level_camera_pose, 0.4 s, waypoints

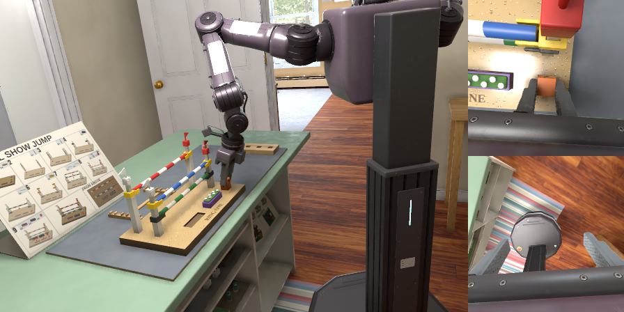R 486 280 1607, 0 100 0, 99 0 15, 110. L -84 497 1149, -26 96 13, 42 0 91, 25. Base. Camera 1379, -4 34 94, 99 11 0
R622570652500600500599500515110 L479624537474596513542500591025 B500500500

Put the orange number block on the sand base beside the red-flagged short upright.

L479626537473596513542500591015
